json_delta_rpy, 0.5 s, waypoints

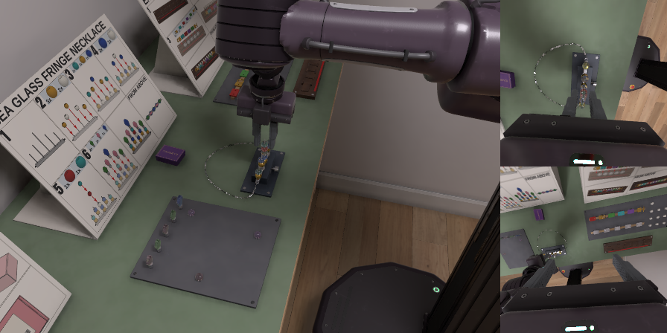R 539 -166 360, 0 0 -100, 0 -100 0, 110. L 437 34 88, 0 0 -100, -100 -9 0, 21. Camera 206 757 724, 25 -68 -68, -94 -35 1

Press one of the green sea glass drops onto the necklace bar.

{"right": {"position": {"x": -0.1, "y": -0.2, "z": 0.0}, "rotation": {"roll": 0.0, "pitch": 0.0, "yaw": -0.1}}, "left": {"position": {"x": 31.3, "y": 52.8, "z": 36.1}, "rotation": {"roll": 0.3, "pitch": 0.6, "yaw": 0.0}}}
